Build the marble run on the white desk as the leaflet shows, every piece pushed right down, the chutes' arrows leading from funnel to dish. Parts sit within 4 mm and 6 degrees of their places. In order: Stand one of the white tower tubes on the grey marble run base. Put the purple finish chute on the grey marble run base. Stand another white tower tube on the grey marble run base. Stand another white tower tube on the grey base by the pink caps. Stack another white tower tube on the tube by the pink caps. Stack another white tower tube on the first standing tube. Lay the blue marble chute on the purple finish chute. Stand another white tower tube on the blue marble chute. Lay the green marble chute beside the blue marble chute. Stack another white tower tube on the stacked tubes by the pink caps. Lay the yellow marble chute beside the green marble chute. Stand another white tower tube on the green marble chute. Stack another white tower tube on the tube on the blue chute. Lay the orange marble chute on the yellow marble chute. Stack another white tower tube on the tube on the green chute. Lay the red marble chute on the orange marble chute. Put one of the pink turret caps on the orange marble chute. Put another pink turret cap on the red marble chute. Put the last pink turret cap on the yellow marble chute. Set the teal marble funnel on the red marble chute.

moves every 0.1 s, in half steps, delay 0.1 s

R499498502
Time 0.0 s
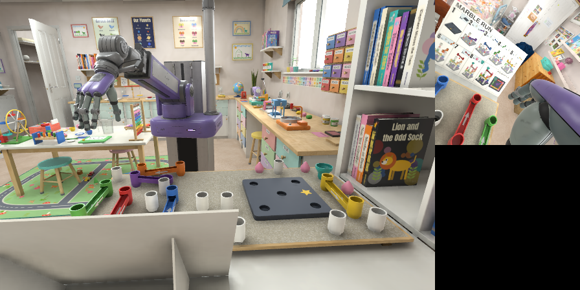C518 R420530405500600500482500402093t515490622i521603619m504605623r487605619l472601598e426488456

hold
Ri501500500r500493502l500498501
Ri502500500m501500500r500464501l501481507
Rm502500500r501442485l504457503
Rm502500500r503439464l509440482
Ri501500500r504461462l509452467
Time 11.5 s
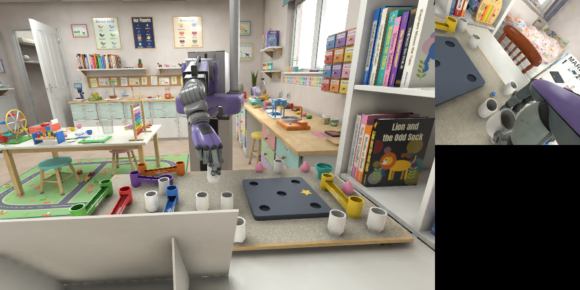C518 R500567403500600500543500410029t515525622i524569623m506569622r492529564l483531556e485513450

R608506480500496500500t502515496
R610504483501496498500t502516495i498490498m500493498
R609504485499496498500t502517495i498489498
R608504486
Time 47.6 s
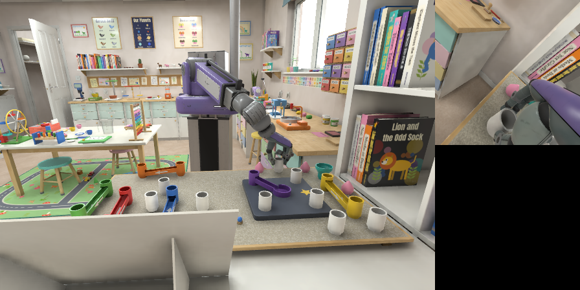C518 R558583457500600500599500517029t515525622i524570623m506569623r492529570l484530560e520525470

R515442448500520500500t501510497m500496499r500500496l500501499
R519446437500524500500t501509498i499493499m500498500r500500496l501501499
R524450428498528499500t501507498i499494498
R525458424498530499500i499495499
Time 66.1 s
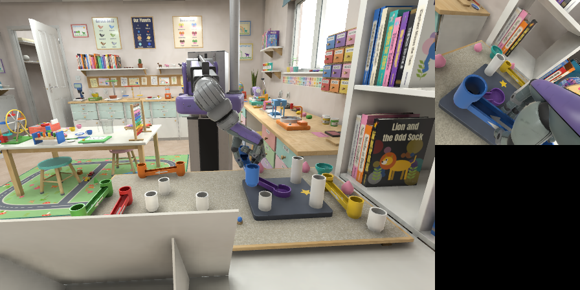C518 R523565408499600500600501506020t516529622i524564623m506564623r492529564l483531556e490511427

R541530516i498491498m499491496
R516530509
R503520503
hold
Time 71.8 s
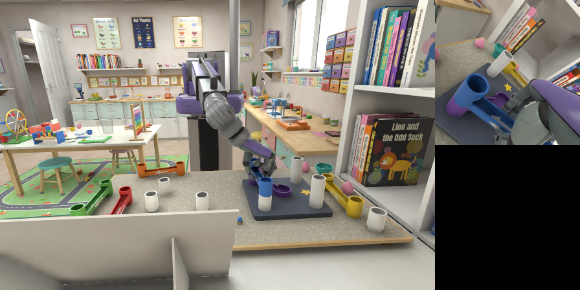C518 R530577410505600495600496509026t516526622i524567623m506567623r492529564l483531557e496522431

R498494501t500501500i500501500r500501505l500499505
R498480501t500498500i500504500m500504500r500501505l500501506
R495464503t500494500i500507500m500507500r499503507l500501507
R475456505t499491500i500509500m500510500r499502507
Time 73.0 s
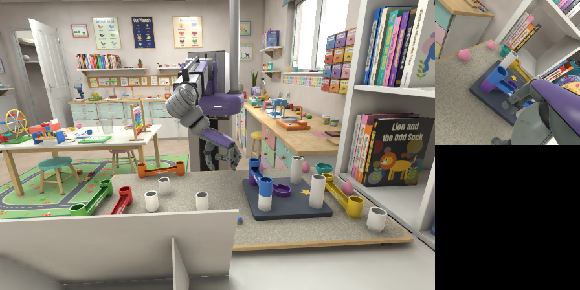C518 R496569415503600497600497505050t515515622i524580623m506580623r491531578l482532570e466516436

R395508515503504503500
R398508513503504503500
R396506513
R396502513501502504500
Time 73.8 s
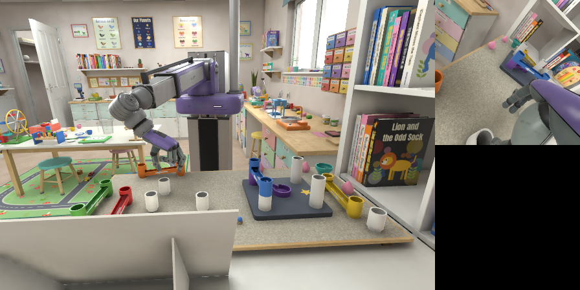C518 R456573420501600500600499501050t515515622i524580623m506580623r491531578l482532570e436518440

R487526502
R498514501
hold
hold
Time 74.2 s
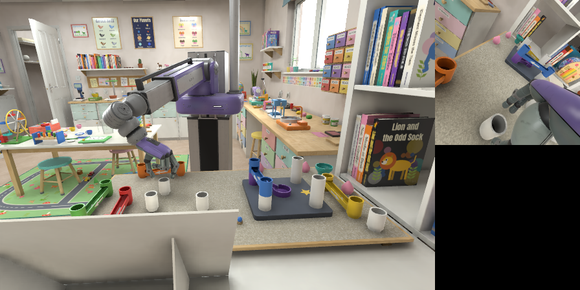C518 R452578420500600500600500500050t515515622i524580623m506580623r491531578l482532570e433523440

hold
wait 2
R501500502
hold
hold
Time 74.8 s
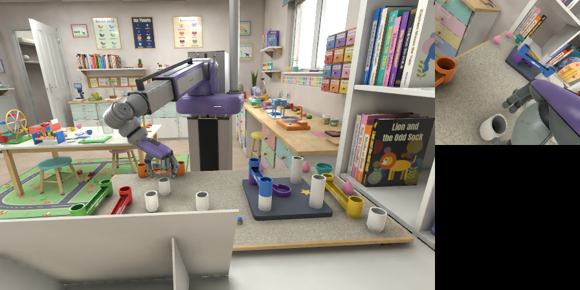C518 R452579421500600500600500500050t515515622i524580623m506580623r491531578l482532570e433523440

hold
R500510500
R500522500t500502500i500501500m500498500
R498528499t500504500i500498500m500496500
R498528501t500505500i500496500m500495500
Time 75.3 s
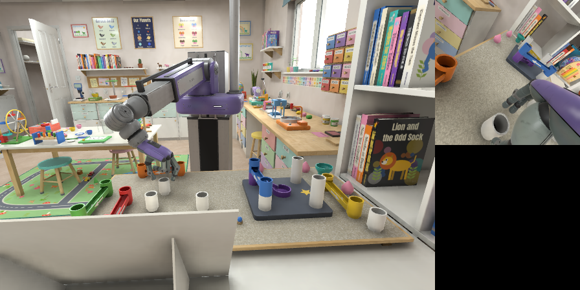C518 R452581420500600500600500500050t515515622i524580623m506580623r491531578l482532570e433525440

R499520502t500507500i500492500m500494500
R499512502t500509500i500493500m500494500
R499504502i500492500m500494500
R499500502t500502500m500495500
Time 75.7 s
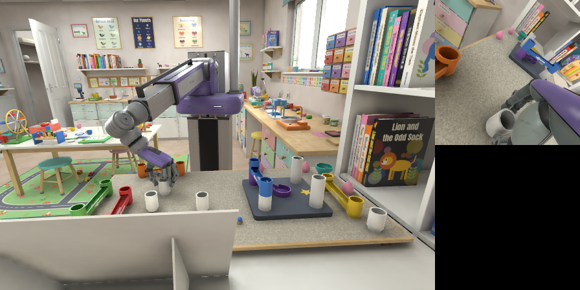C518 R452586420500600500600500500035t515523622i524573623m506573623r491531578l482532570e433529440

Rt500502499i499495499m500497499
Rt501512496i499492498m500494497r500499497l501500498
Rt502520494i498490498m500492497r501499496l501499496
Rt502519494i499491498l502499496
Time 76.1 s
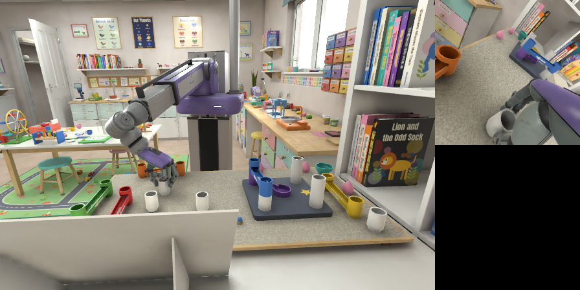C518 R452586420500600500600500500030t515524622i524569623m506569623r491531578l482532570e433529440

Rt502519494i498490498r500499496l502499496
Rr500499496l501500496
R499496502t502517495r500499496l501499496
R499482502i499490498r500499496l501499496
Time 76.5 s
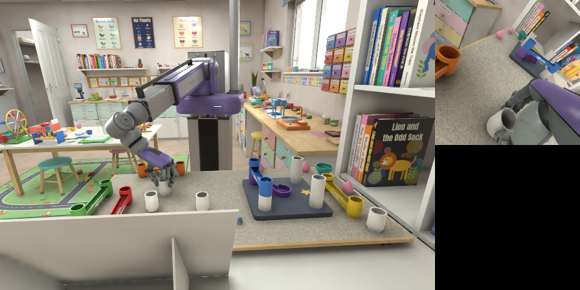C518 R452586420500600500600500500029t515526621i524570623m506569623r492530574l484531564e433529440

R506464502t502516495r500499496l501500496
R526452504
R550448507m500493498r500499496
R574456512t502515495i499491498r500499496l500500498
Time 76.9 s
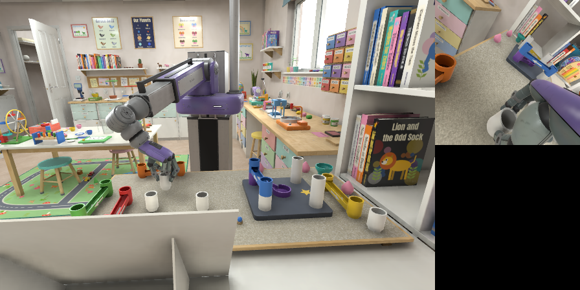C518 R456578421500600500600500500029t515525621i524569623m506569623r492528569l484531559e438521441

R590464512r500500496
R597466512
R598462513t502516495i498490498r500500497
R597460512t502518494m499492497r500501497
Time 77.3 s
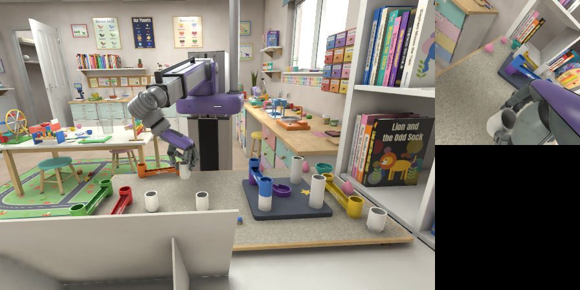C518 R476570423499600500600501500029t515525621i524569623m506569623r492528566l484531557e455515444

R597460512i498489498
R596464514
R597464512t502518494
R597464512
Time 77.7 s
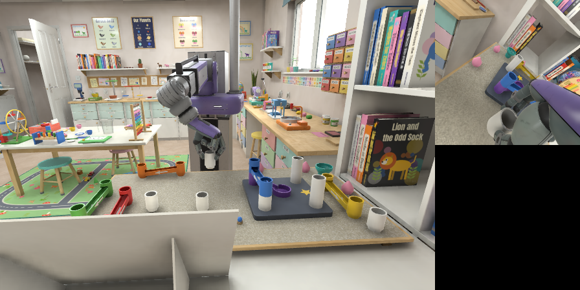C518 R494563425499600500600501500029t515526621i524570623m505569622r492529565l484531556e468510446

R596464514
R596462514
R590462512
R577478508
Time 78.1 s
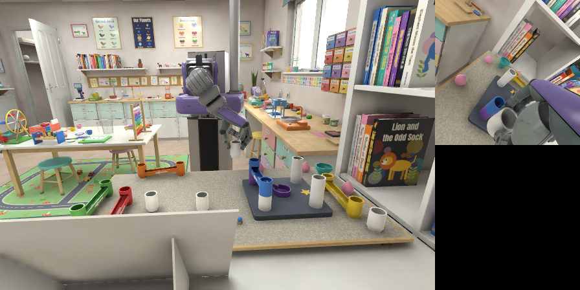C518 R515556428499600500600501500029t515526621i524570623m505569622r492529565l484531556e486503449

R560500508t502517495
R534516506
R510522503
R499516502
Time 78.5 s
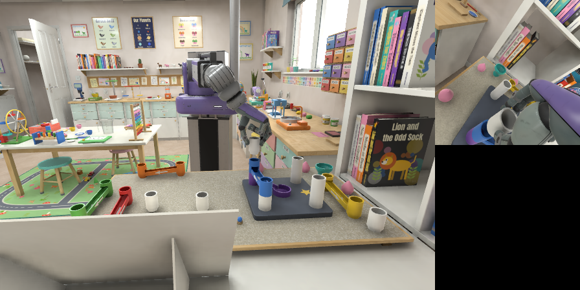C518 R529555429499600500600501500029t515525621i524570623m505569622r492529565l484531556e497504450

hold
Rt502516495i499490498m501493498
hold
hold
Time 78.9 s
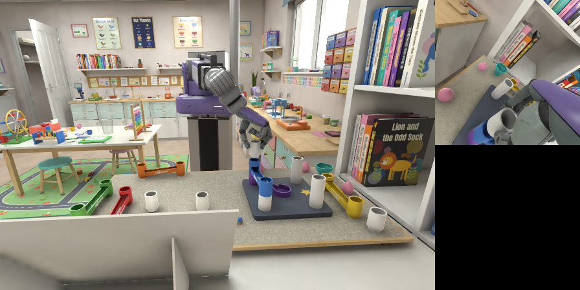C518 R529557429500600500600500500029t515525621i524569623m506569622r492529565l484531556e496504450

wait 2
R498498501
hold
Rm499493498
R498498501t502515496
hold
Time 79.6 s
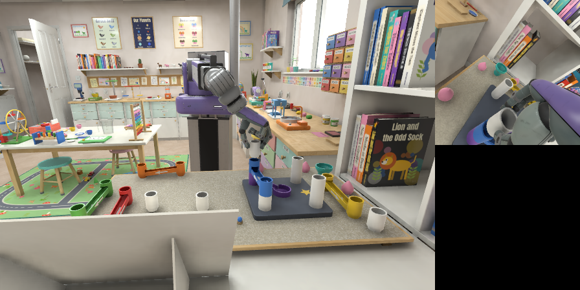C518 R529557429500600500600500500029t515525621i524569623m506569622r492529565l484531556e496504450

R498500501
R498508501502500499500
R498512499503500497500
R498512499
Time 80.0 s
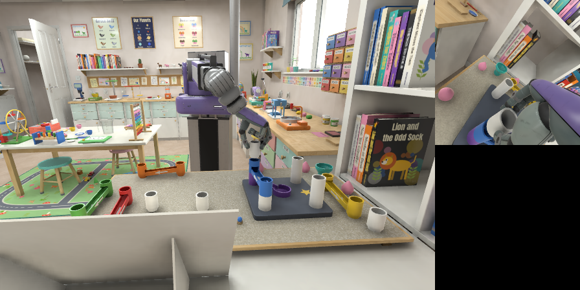C518 R529558429500600500600500500029t515525621i524569623m506569622r492529565l484531556e496505450

R498512501
R498512501
R498510501
R498510501
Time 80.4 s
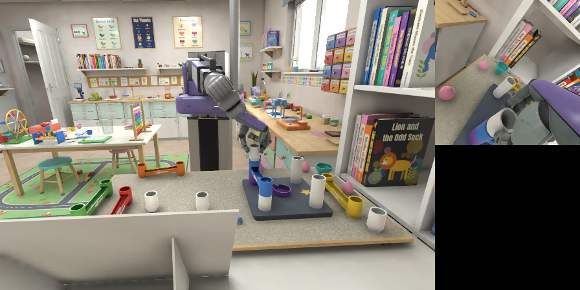C518 R529561429501600501600499500029t515525621i524569623m506569622r492529565l484531556e496509449

R498508501
R499504502
hold
Rt501516495
hold
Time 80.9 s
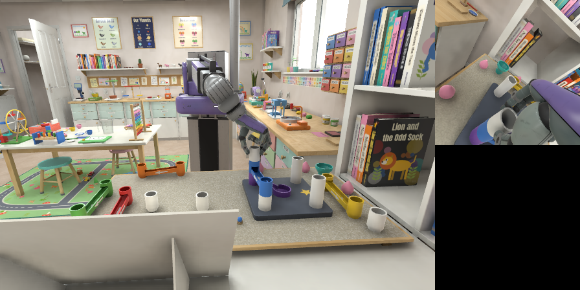C518 R529562429501600501600499500030t515525621i524570623m506569622r492529565l484531556e496509449

R498502501t501508498i499495499m500497499r500500499
R498498501t501500500i500499500m500499500r500500499l500500499
Rt500499500i500501500m500501500r499500500l500500499
R498498501r499500500l500500501
Rt500499500i500501500m500501500r500501500l500500501
Ri500501500m500501500r501500500
Rt500496500i500504500m500505500
Rm500504500
Rt500498500i500503500r499500503l500500503
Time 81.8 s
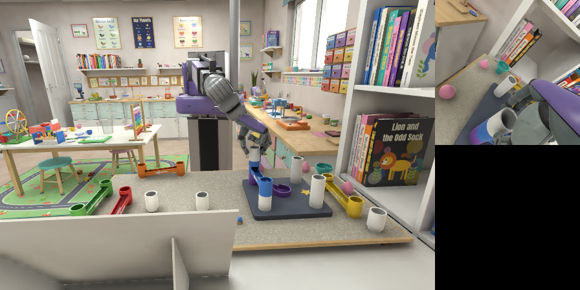C518 R529562429501600501600499500037t515521621i524573623m506573623r493529565l483531556e496509449

R499488502t500499500i500502500m500502500r499500505l500500505
R499470502t500495500i500505500m500505500r499502509l499501510
R492450500l500500506
R480432496r500502506l500500503
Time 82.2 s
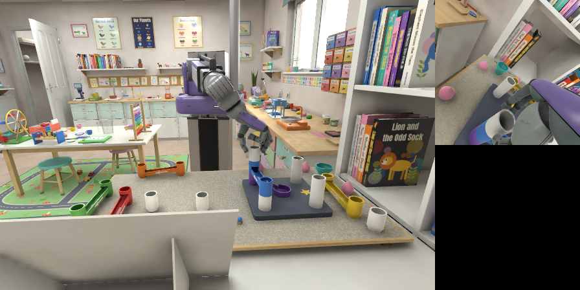C518 R529559429501600501600499500043t515519621i524576623m506576623r492529571l483531561e496507449

R453444490t500502501i499496500m501496500r500501504l500501506
R419476484
R398502478
R390514476t500503500
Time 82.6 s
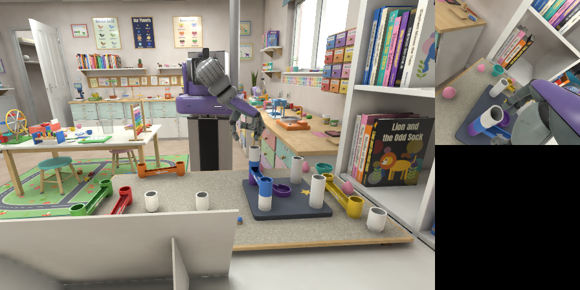C518 R516549426501600501600499500043t515518622i523575623m507575623r492531578l482532569e483499446

R390520476499500502500t500499500i500499500
R390520476t500505499i500496500m499497500r500500498
R390520476499502502500t500502500i501500500m499500500r499500500l500501501
R388520475i500501500
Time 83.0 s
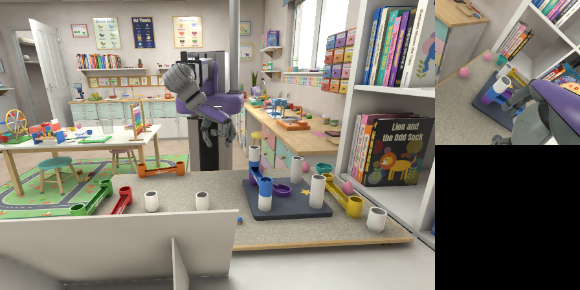C518 R496553421501600501600499500040t515519622i523574623m507574623r492531578l482532570e469502442

R390520476i500502500
R392520476
R390520476r500500499
R390518478
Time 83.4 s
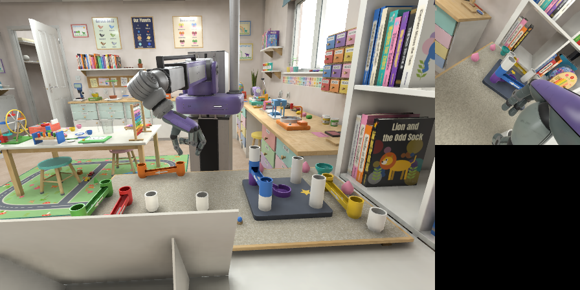C518 R473558416501600501600499499039t515521622i524574623m506575623r491531579l482532570e449506437

R390520478
R394520477499502502500
R392520476
R392518476
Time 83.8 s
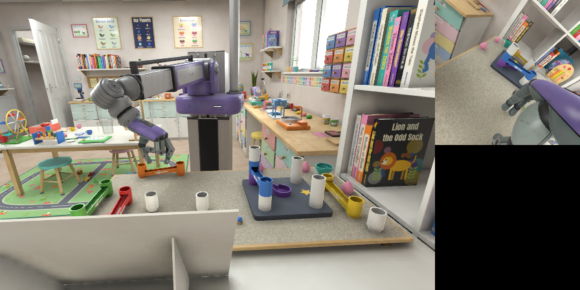C518 R446563410501600501600499498039t515521622i524575623m506575623r491532578l482532570e424511429

R392518476
R392518476
R392520476
R394520477
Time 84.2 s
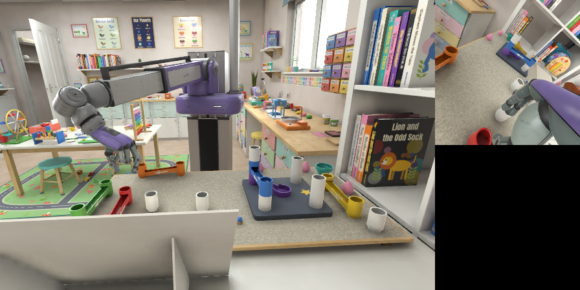C518 R426566405501600501600499498039t515521622i524575623m506575623r491532578l482532570e408513424

R406528480
R429538485
R457540491
R482532497
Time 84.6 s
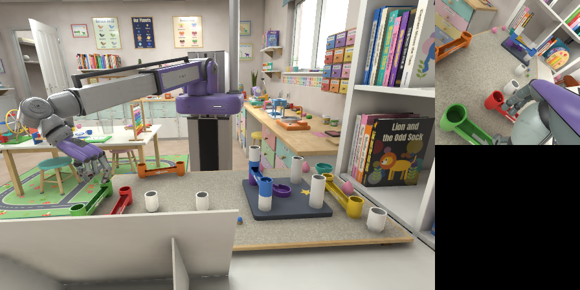C518 R405574400501600501600499498039t515521622i524575623m506575623r491532578l482532570e389521418

R495522503
R499510502
hold
hold
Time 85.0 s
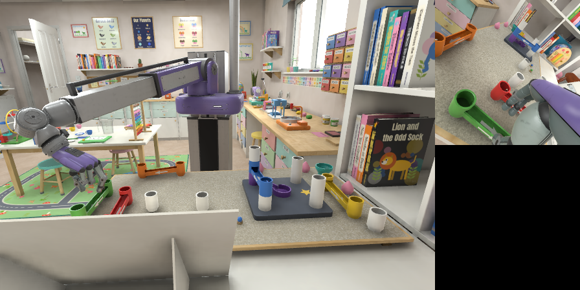C518 R404579400501600501600499498039t515521622i524575623m506575623r491532578l482532570e388524418

R501496502
hold
hold
R501496502
hold
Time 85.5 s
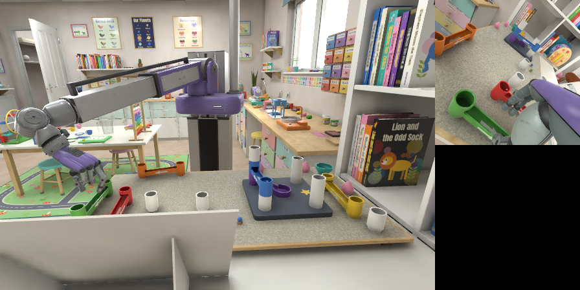C518 R404578400501600500600500498039t515521622i524575623m506575623r491532578l482532570e389524418

R501498502
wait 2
R499516502499502502500
R500536500t500502500i500498500m501499500
R502544501i500499500m501500500
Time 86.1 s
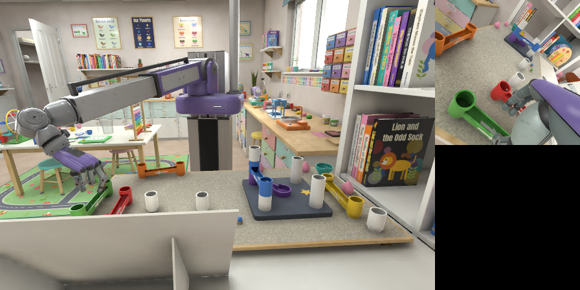C518 R404581400500600500600500497039t515521622i524574623m506575623r491532578l482532570e389527418

R501544502t500508498i500496499m500497499r500499498l501500500
R499530502498500499500t500502500i500498500m500499500r500500499l500500501
R499514502t500504500i500495500m500496500
R501504502t500502501i500493501m500493501
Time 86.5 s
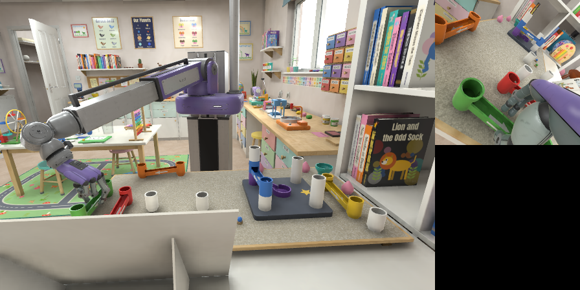C518 R404589400500600500600500497031t515526621i524571623m506573622r491531578l482532570e389533418

R501500502t500504500i500496500m500490500
Rt500504500i500495500m500495500
R499498502t500501500
Rt501513496i499491498m500495498r500499498l501500499
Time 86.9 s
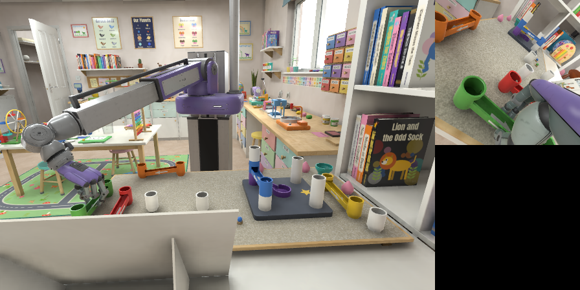C518 R404589400500600500600500497023t515528622i524565623m506566623r491532578l481532570e389533418

Rt502523491i498487497m499489495r501499496l502499496
Rt503526489i498486496m499488494
Rt503524490m499488495r500499496l502500496
R499494502t503523491r500499496l502500496
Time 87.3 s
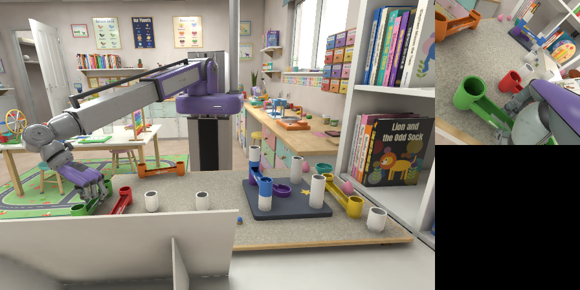C518 R404590400500600500600500497019t515530622i523564623m506564622r492531575l483531567e389534418

R501480502t503522491m500489496r500499496
R504462501r500499496l501499496
R518444501500504500500t503521492i499487497r500499496l500499496
R537434501500512500500i499488497m499490496r500499496l500499496
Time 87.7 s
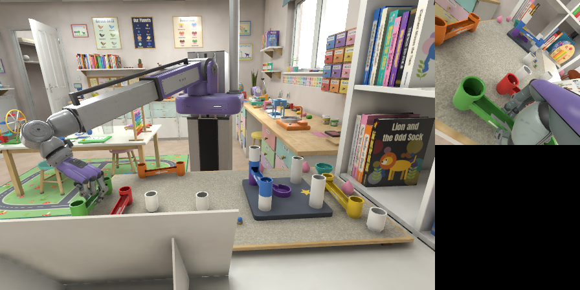C518 R404586400500600500600500497019t515530622i523564623m507564622r492530572l484531562e389530418

R567444499500520500500t503520492r500499496l500500497
R590462498500526500500t502519493m499490497r500499496
R604476495500530500500i498489497r500500496l500501499
R606484496500532500500m499491497l500501499
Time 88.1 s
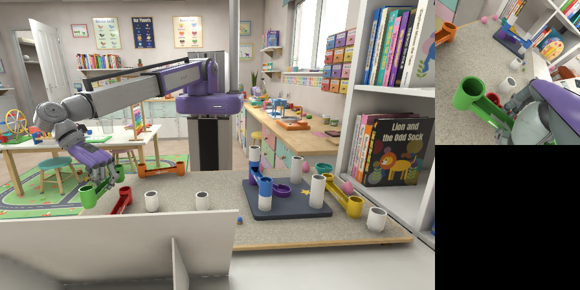C518 R420574399499600500598501481020t515529622i524564623m506564623r492528567l483530558e407519423

R605486498498530499500t502518494r500500497
R605482498499530498500i498490498r500500497
R603476497499530498500
R601474497498530499500
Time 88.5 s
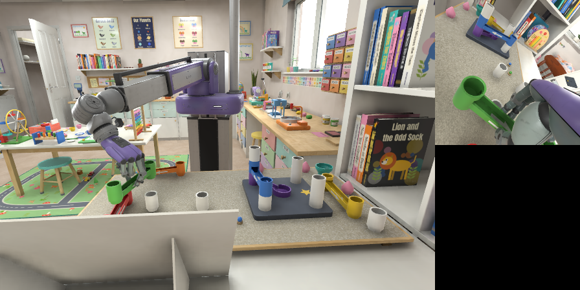C518 R440572398499600500592501462020t515529622i524564623m506564623r492528564l483531556e423517428

R603472497498530499500t502517494m500492497
R603474497500530500500t502516494i499491498m500493497
R606476496500532500500t502515495i499492498m500494497
R606480496499532498500
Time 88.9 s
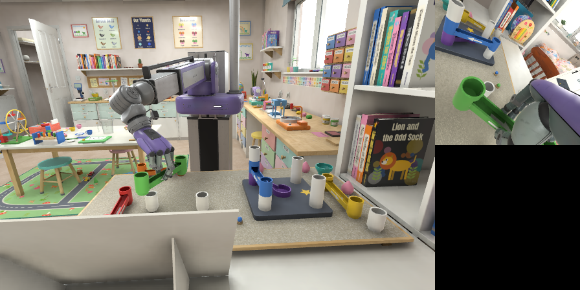C518 R462566397499600500582501442020t515529622i524563623m506564623r492528564l483531556e444512434

R605482498499530498500t502516495m500494498
R603484497498530499500t503518494
R603486497498530499500t503519494i499491498m500493498
R606486496498530499500
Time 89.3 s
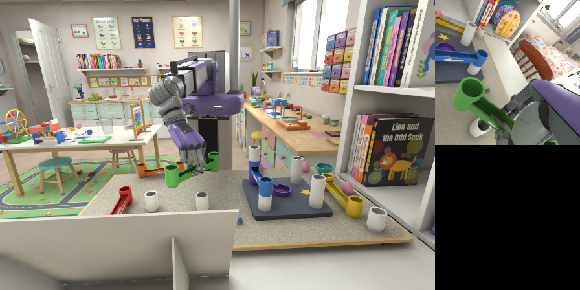C518 R488562396499600500564501423020t515528622i524563623m506564622r492528564l483531556e472509440

R604484495498530499500t503517494
R606480496498532499500
R603480497498532499500
R605478498499530498500t502516495i498492498m499494498
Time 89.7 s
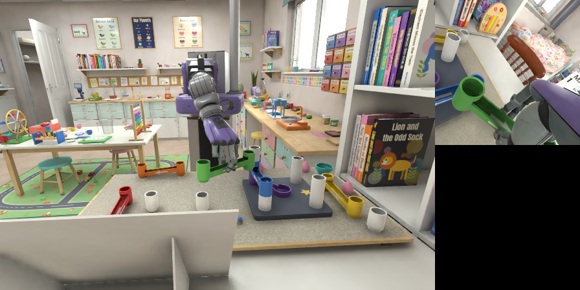C518 R508560394499600500547501412020t515528622i524563623m507564623r492528564l483531556e489507442

R603478497501530498500
R603480497500530500500
R603480497498530499500t502517494i499491498m500493497
R601484497498530499500t502518494i499490498
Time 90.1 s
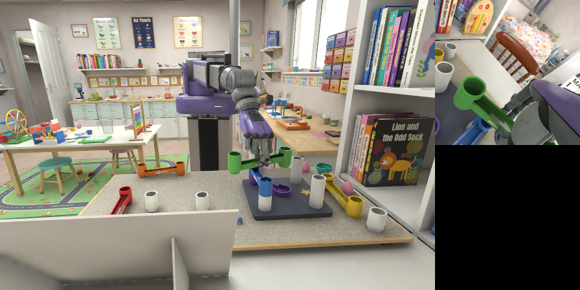C518 R533555393499600500524501403020t515529622i523564623m506564623r492528564l483531556e518503443

R584502498501526498500
R563518498501520498500t502519493i499489497m500492497
R534526500t502518494i499490498
R512524502
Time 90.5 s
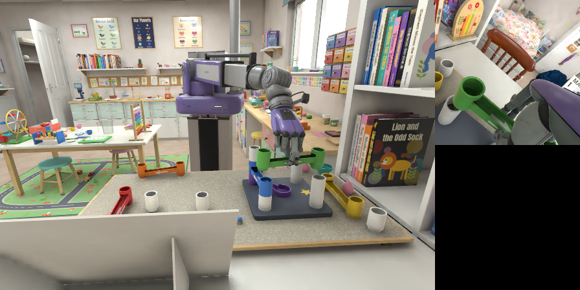C518 R550557392499600500506501400020t515529622i524564623m507564622r492528564l483531556e534505442

R499514502498500499500t502519493
hold
Rt502518494m499493497
hold
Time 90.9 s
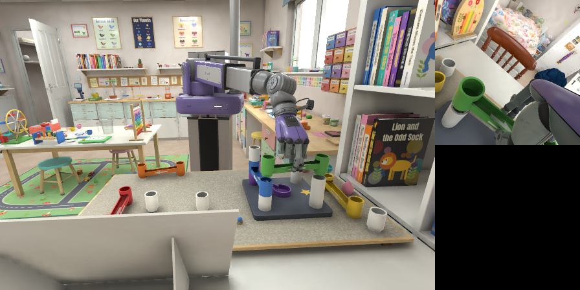C518 R550560392499600500506500400020t515529622i524563623m507564623r492528564l483531556e534507443

Rt502517495i499491498
hold
R498498501m500494498
R496498501t502517494i498492498
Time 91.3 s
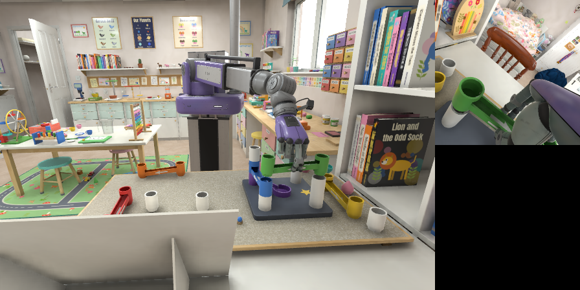C518 R550560392499600500506500400020t515528622i524563623m506564622r492528564l483531556e534507443

hold
R498498501t503516495
hold
hold
